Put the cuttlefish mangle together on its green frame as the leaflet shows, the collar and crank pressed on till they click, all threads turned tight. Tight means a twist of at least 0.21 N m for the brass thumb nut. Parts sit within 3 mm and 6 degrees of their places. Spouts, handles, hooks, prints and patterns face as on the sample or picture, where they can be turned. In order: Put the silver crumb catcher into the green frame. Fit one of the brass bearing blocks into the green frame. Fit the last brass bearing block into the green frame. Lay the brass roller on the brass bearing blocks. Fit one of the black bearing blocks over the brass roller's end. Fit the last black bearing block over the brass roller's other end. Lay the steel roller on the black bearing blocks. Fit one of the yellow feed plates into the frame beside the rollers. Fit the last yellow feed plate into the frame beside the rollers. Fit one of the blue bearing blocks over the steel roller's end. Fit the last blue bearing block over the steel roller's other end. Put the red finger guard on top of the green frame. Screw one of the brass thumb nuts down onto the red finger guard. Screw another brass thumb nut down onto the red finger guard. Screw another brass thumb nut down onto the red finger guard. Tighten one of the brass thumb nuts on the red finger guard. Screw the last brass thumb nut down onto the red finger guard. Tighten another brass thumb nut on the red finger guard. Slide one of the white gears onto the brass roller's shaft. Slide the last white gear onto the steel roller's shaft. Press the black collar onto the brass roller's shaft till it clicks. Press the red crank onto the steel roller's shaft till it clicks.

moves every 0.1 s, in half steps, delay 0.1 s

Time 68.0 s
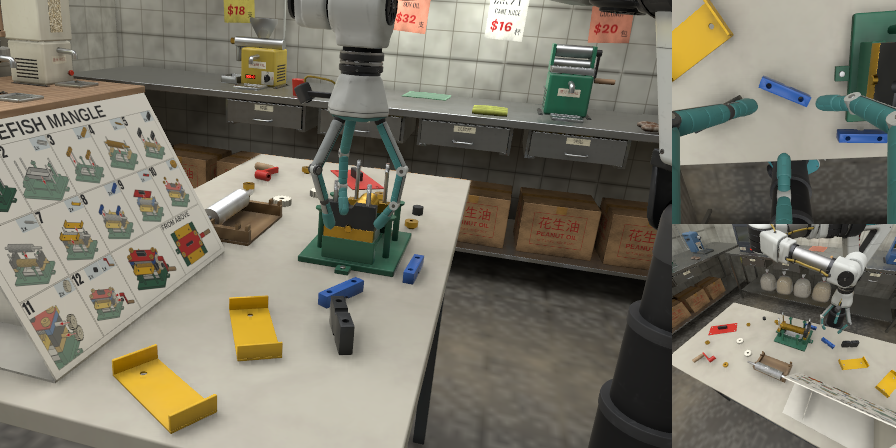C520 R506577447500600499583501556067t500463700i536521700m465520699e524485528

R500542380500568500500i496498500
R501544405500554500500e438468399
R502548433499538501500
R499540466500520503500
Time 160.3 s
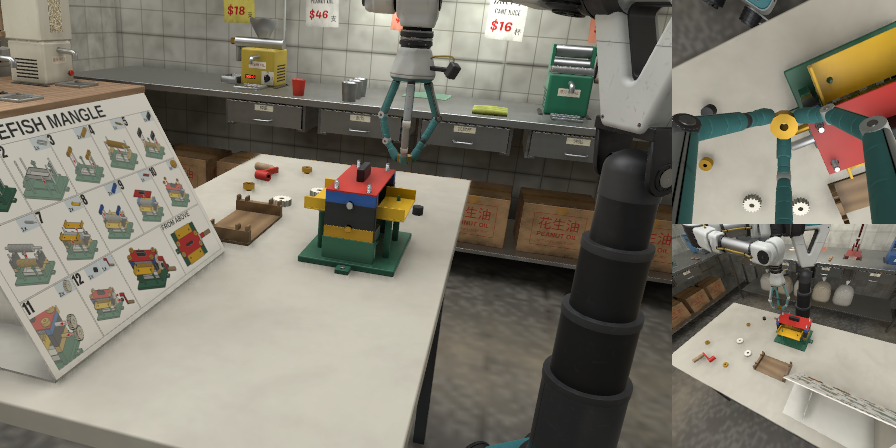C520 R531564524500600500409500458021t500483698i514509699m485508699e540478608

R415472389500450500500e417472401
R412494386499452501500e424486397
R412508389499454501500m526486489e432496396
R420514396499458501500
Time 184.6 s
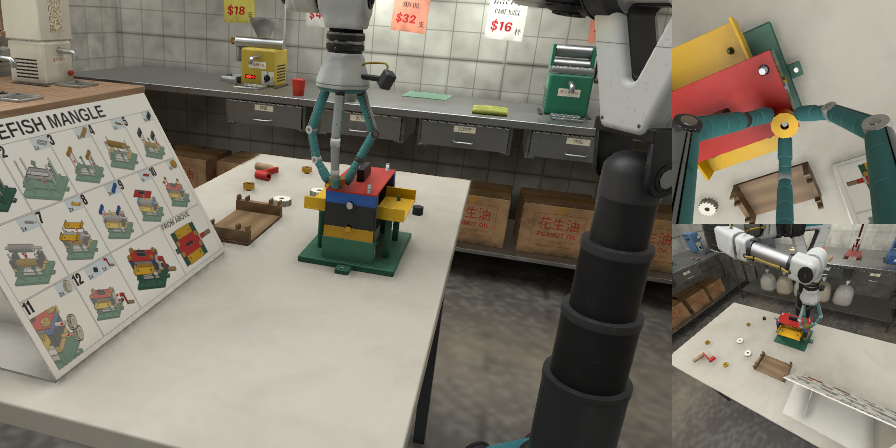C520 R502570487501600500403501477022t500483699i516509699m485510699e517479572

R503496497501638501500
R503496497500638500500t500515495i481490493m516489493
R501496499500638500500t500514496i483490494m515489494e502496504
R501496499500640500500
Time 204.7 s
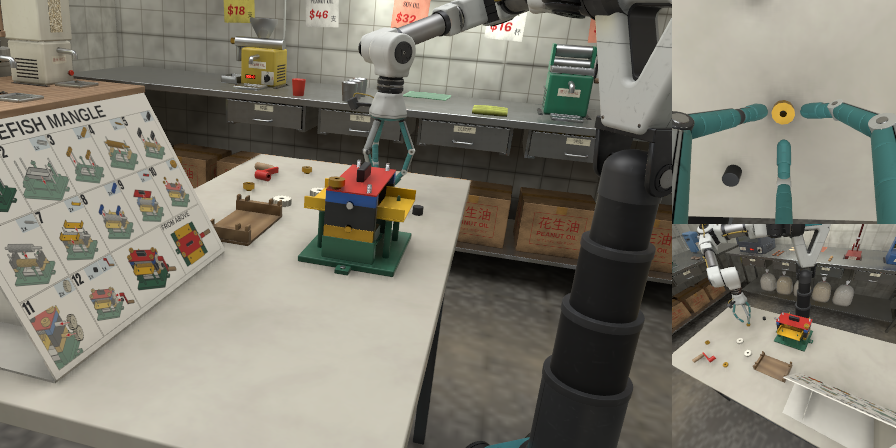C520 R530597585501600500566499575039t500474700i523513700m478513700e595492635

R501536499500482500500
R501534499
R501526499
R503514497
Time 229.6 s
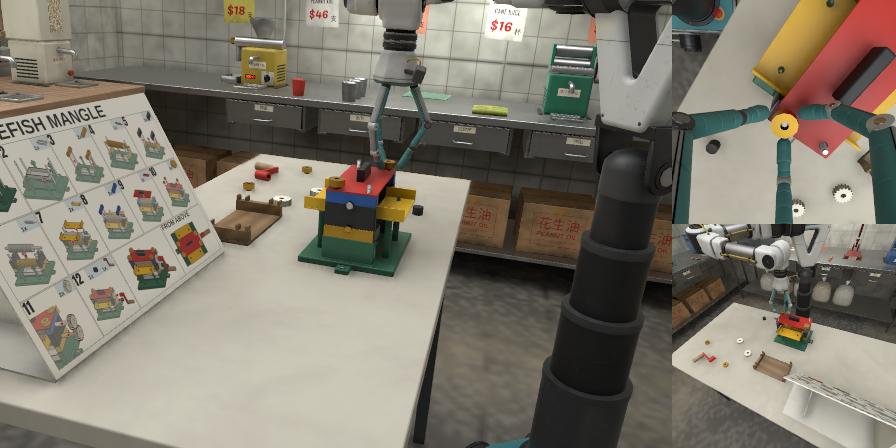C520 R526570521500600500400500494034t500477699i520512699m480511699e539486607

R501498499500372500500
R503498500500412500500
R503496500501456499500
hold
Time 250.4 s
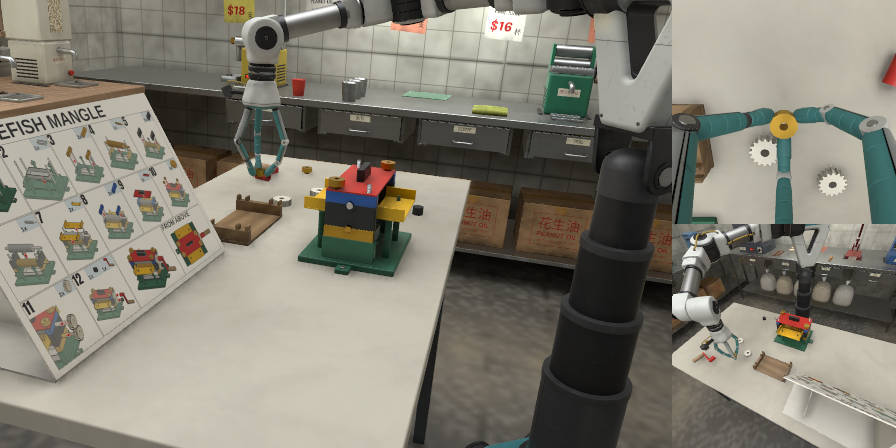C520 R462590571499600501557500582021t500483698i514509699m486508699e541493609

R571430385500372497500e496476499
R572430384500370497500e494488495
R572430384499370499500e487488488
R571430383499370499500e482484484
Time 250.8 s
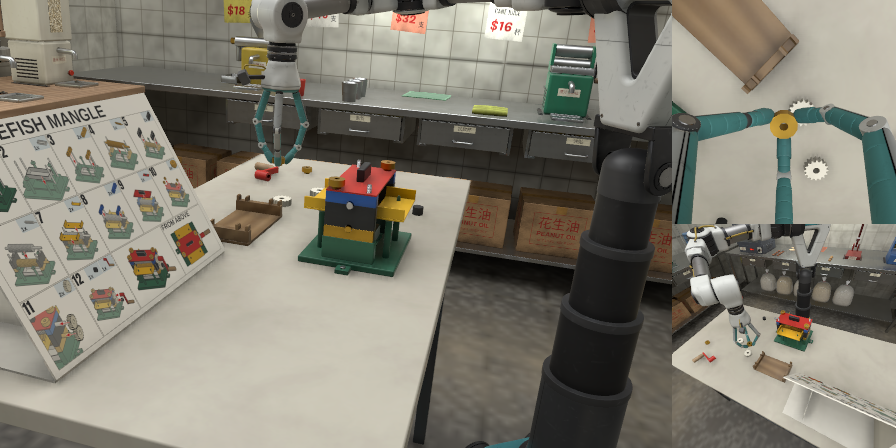C520 R475577550500600501480499598021t500483698i514509699m486508699e540489608

R571432383499370499500
R571432383500370497500
R572436384501370499500
R572446381501372499500
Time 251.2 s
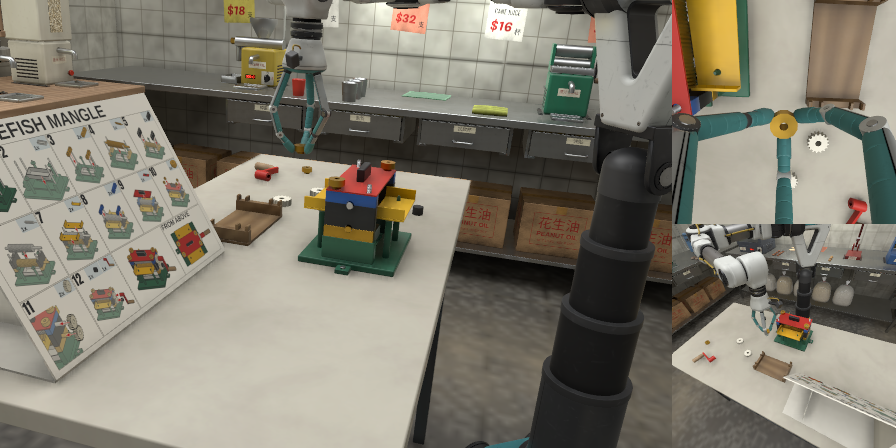C520 R487566529500600500415500553021t500483698i514509699m486508699e534486602

R573458380499372499500
R575476378500370497500e454492438
R575490378499370499500e452494425
R575504378500374500500
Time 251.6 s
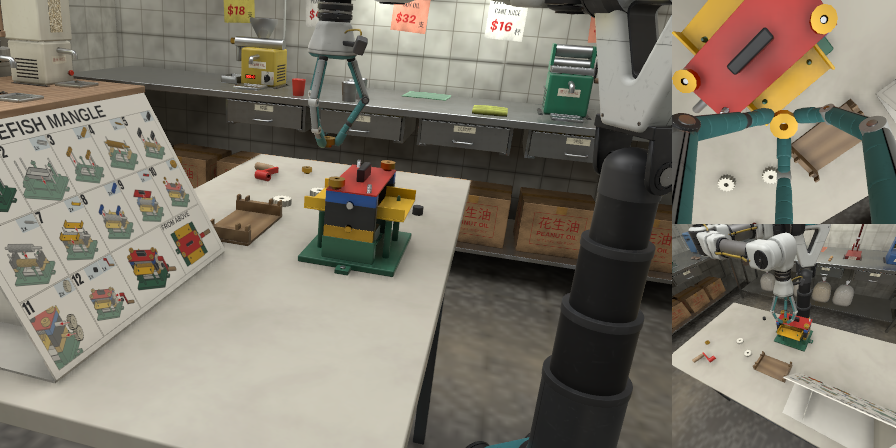C520 R500559508500600501403500475021t500483698i514509699m486508699e525485590

R572514384500380500500
R564518398499396499500
R552518417499414499500
R536518446499444499500
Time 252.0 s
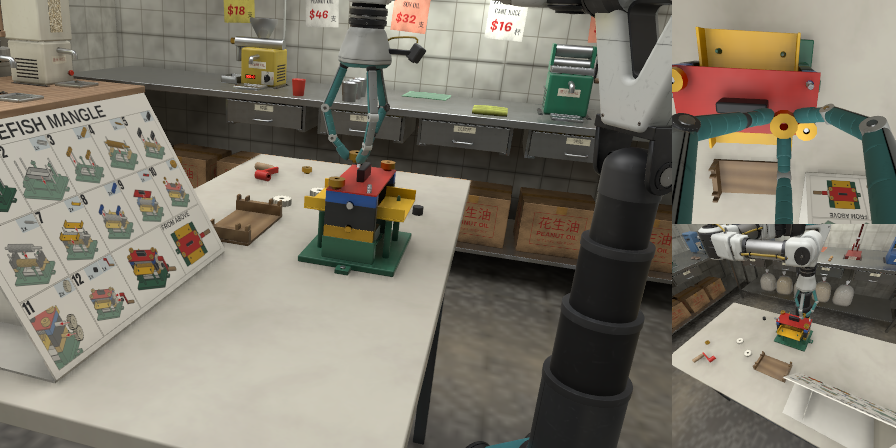C520 R512562488500600500443500418021t500483698i514509699m486508699e518487574

R520520472500470500500
R510514490
R503506497
hold
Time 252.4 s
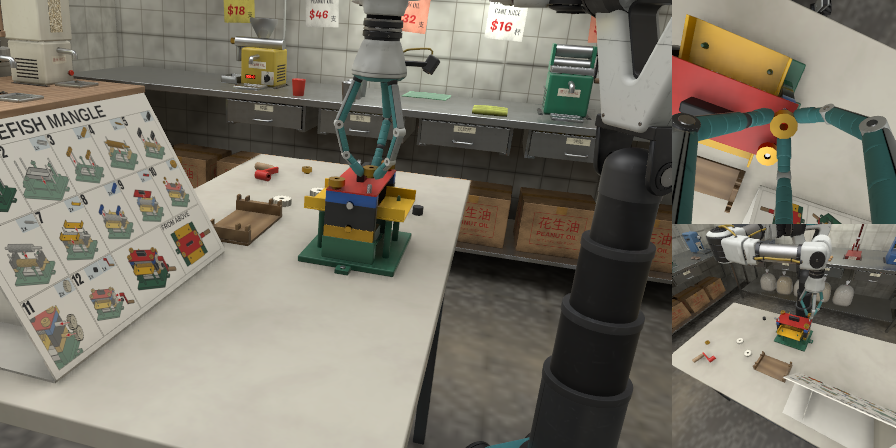C520 R515565483500600500460500408021t500483698i514509699m486508699e517488571

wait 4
R503498500
hold
Rt500518494i475484488m526486489
hold
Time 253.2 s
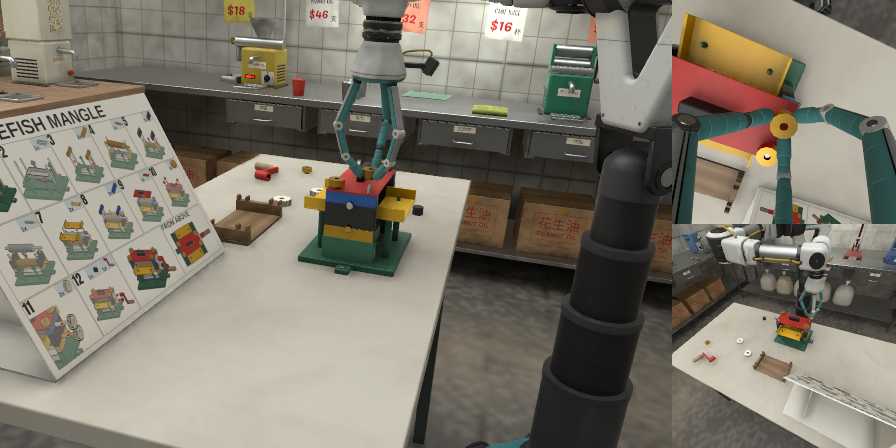C520 R515565483500600500460500408021t500483698i514509699m486508699e517488571

hold
R504504498497500500500
R503510497494498497500
R503518500494498497500
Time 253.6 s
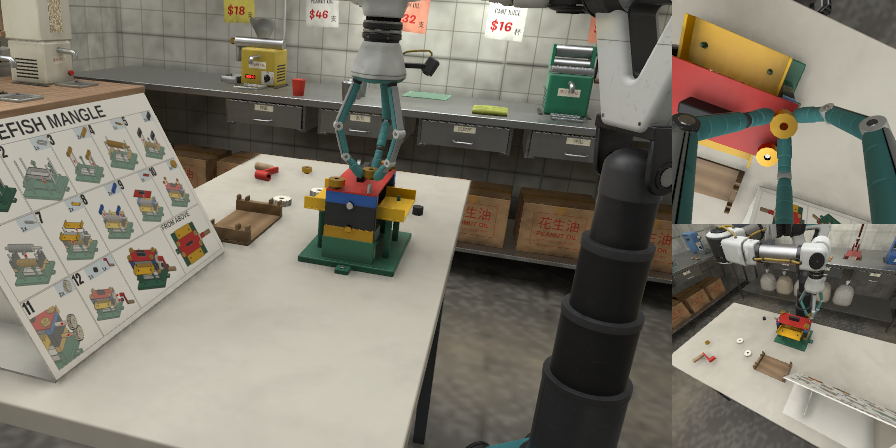C520 R515566483500600499460500408021t500483698i515508699m486509699e517489572

R501520499
R503518500
R503514497
hold
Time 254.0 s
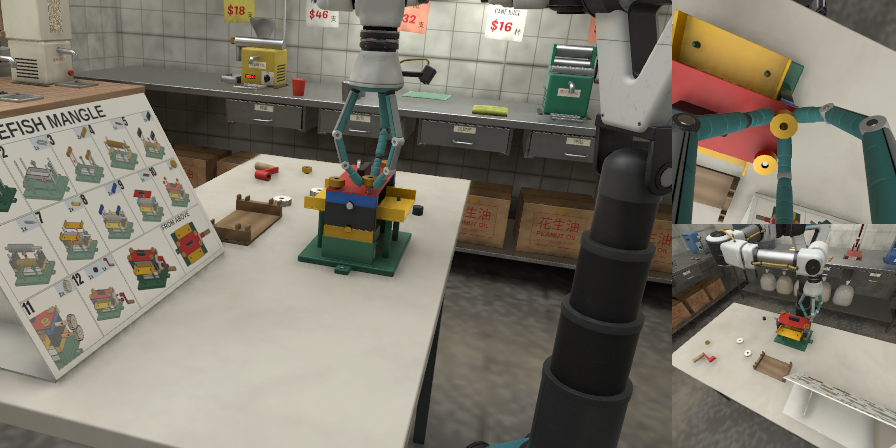C520 R515570483501600497461498408021t500483698i515508699m486509699e517491573

R504502498
R504502498i474485488m525485489
hold
hold
R504502498500550500500e503498511
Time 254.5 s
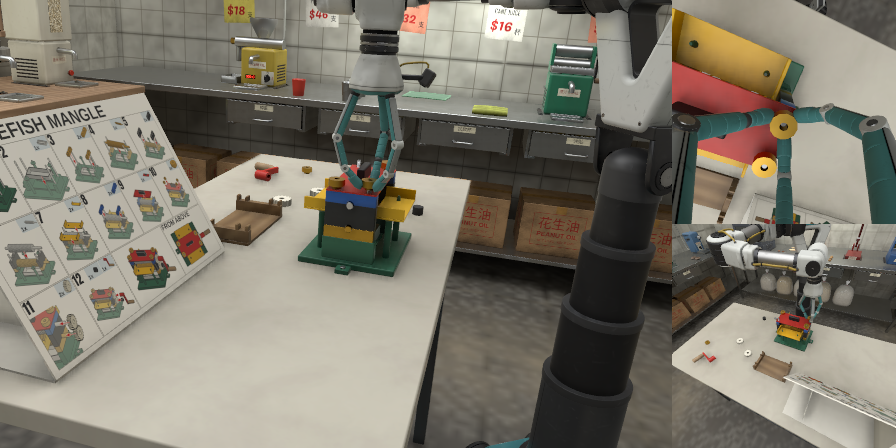C520 R515570483501600497461498408021t500483698i514508699m486509699e517491573

R504502498500598500500
R504502498500634500500
R504502498500642500500
R504500498500644500500
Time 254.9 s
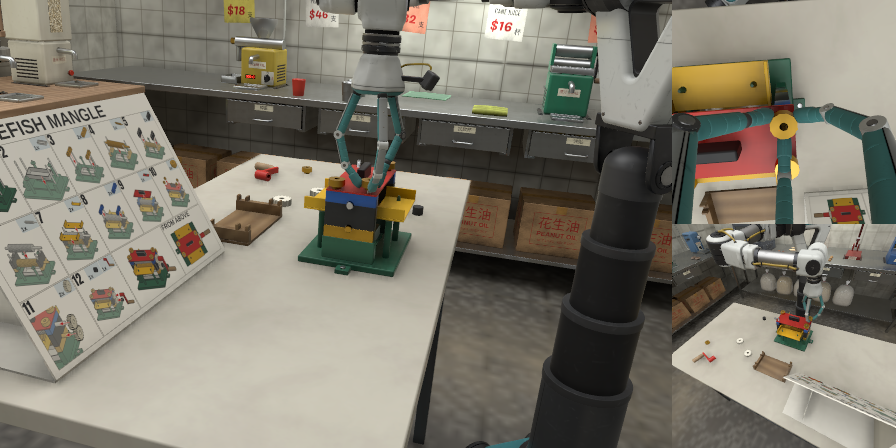C520 R515570483499600497411498454021t500483698i514508699m486509699e518491573

R504500498500644500500e500504500
R504500498501644501500
R504500498501644501500
R504500498501644501500i473486488m524484489
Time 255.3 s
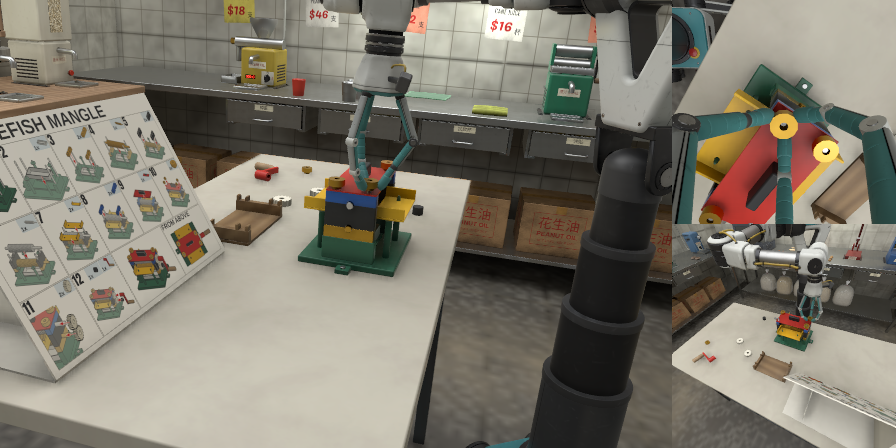C520 R515570483497600499408497539021t500483698i515508699m486509699e517492572

R504500498500644500500
R504500498500644500500
R504500498500644500500e500506494
R504500498501644501500
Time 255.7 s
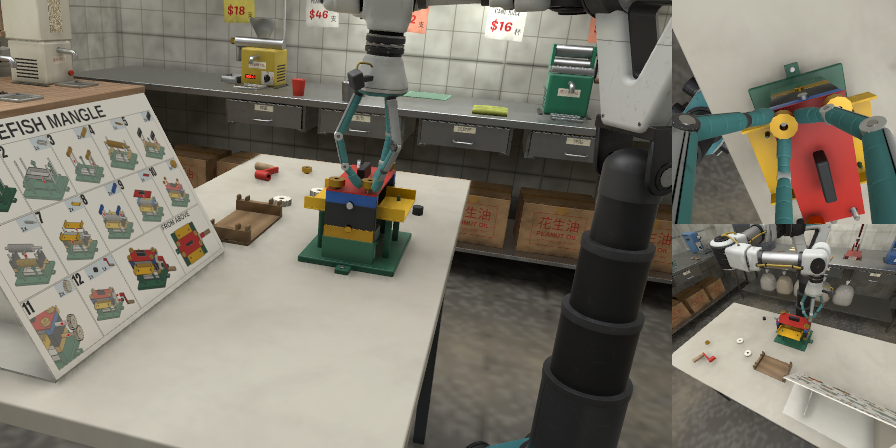C520 R515570483498600502473498596021t500483698i514509699m486508699e517494570

R503500497501644501500
R503500497501644501500
R503500497500642500500
R503500500500642500500
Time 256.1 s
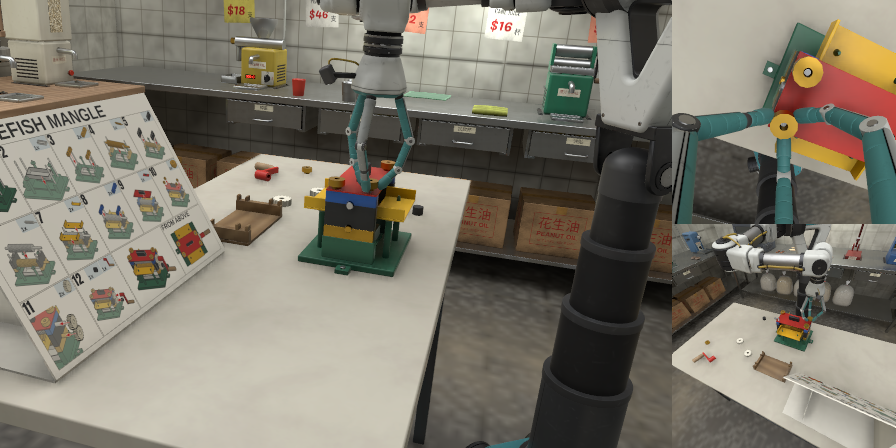C520 R515570483500600503557497582021t500483698i514509699m486508699e517496569

R503500500501642501500
R503500500501644501500e505510510
R503500497501644501500
R501500499500644500500
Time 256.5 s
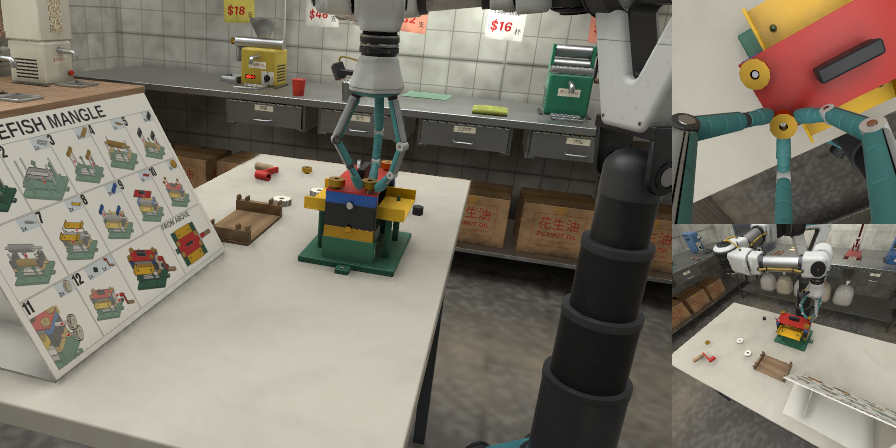C520 R515570483502600503600498507021t500482698i514509699m485508699e517498569

R503500500500642500500
R503500500500642500500e506506514
R503500500500642500500
R503500500500644500500
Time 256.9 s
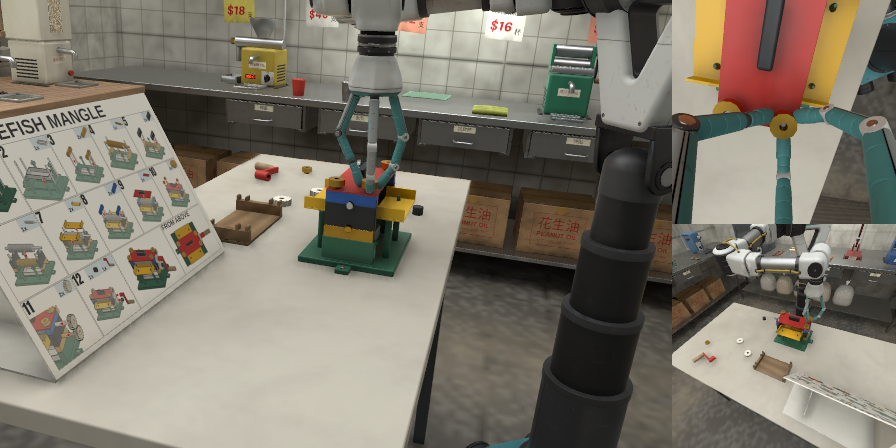C520 R515570483503600500569498428021t500482698i514509699m485508699e518499571

R503500500500636500500t500518494i475485488m526485489
R503500500500594500500
R504500498500548500500
hold
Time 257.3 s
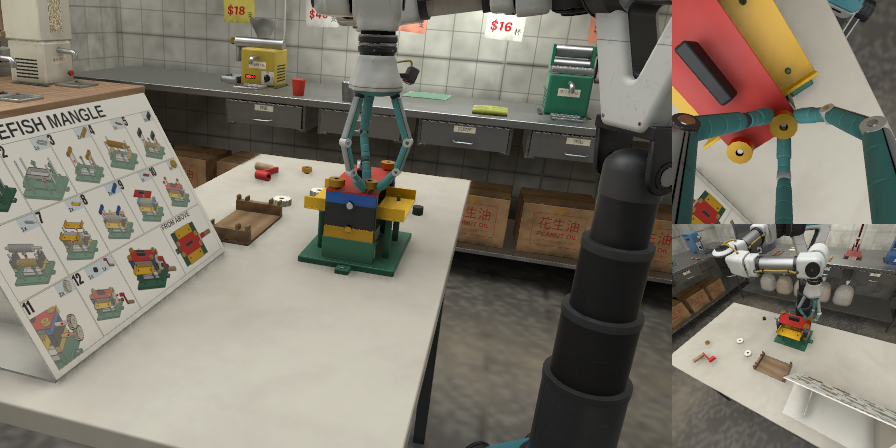C520 R515570483502600498513497401021t500482698i514508699m486508699e519501573

hold
hold
R504500498501492499500t500513496i480489492m519488492
R504500498500484500500t500505499i493496498m507496498
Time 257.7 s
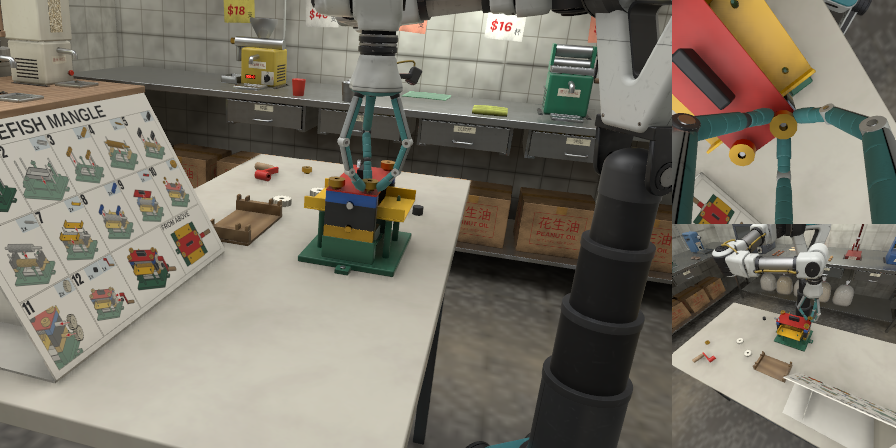C520 R515570483502600498512497401021t500482698i514509699m485508699e519501573

R504500498500466500500t500499500i501500500m500501500
R503500500501444501500t500499500i502500500m500501500
R501498499501412501500t500498500i502500500m500501500
R503498497501386501500t500498500i502500500m500501500
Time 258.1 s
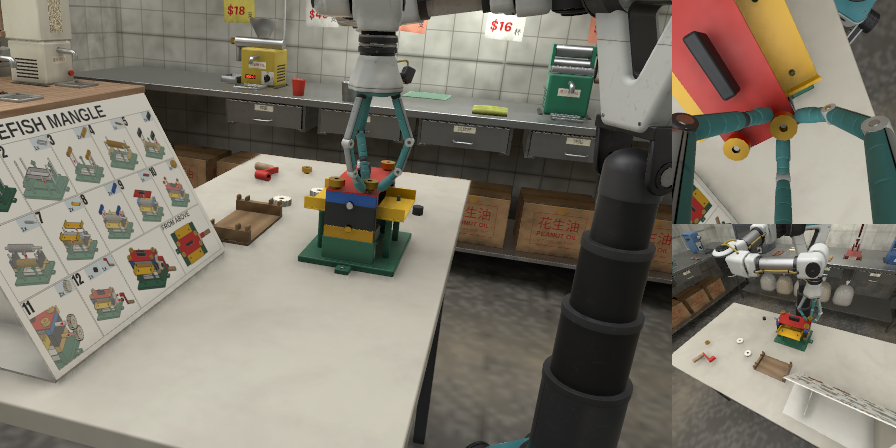C520 R515570483503600499542498409026t500480699i516510699m482509699e518501572

R503496497500370503500t500498500i502500500m499502500e497486500
R504494498500364503500t500499500
R503494500499364504500i502501500m498501500
R503494497499364501500t500499500i502501500m498501500
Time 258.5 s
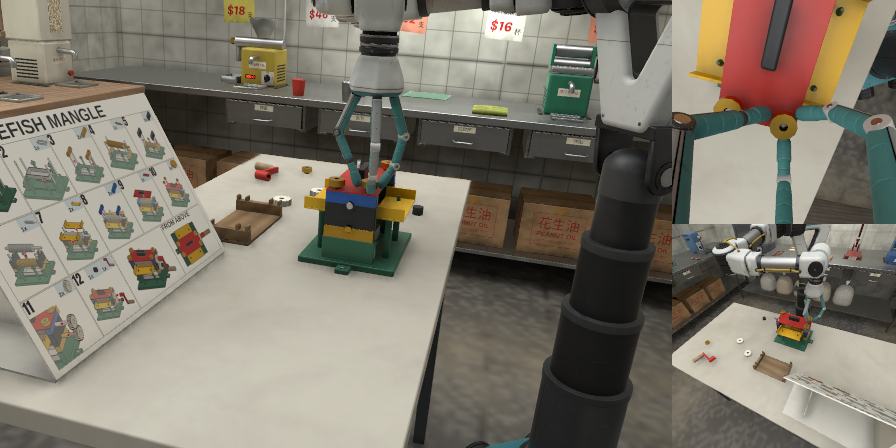C520 R515570483501600501595499469030t500478699i518510699m481511700e518498571

R501496499499364501500t500499501
R501496499499364501500t500499501i501501500e500484506
R503498500499364501500
R504498498500364500500
